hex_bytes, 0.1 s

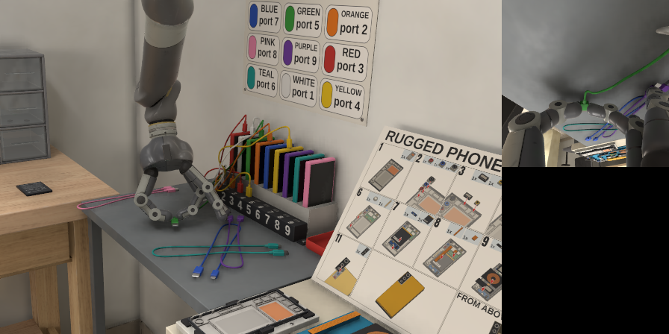R -141 454 1111, 19 92 -35, 97 -12 21, 7, tips 0 -18 158, 30 110 169, 0 13 160, -30 95 176. Base. Camera 473, 1 29 96, 100 -4 0

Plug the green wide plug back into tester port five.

7E88017C2800800800FFF8008008008007EF80B800800800800800800800800800
